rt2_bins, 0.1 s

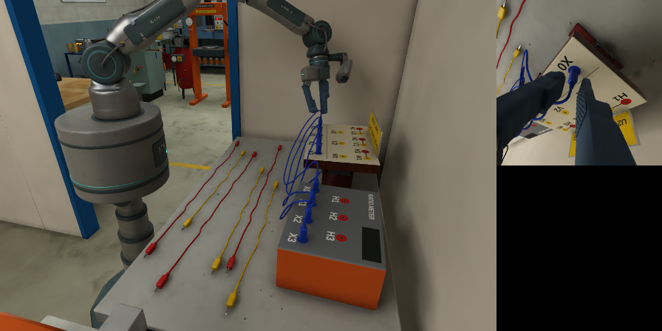R 735 3 206, 9 -35 -93, 98 22 1, 20. Base. Camera 503 -1032 532, -2 89 -46, 100 1 -2

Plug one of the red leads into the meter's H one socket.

0 129 126 145 122 135 137 197 128 128 128
